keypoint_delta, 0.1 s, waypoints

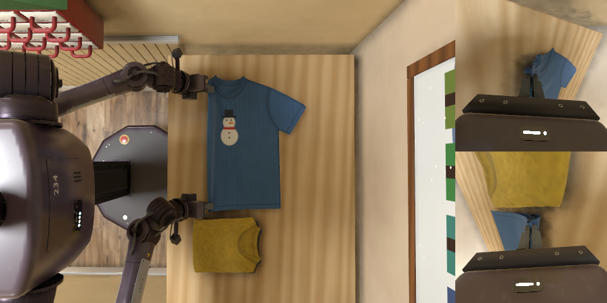R -88 1237 -141, 57 82 -1, -82 57 0, 3. L -87 1235 235, 56 83 0, 83 -56 0, 4. Base. Camera 2092, -2 100 3, 100 2 0

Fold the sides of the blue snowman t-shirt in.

R484512500495504499502499499 L478517499506495501514492501 B500500500
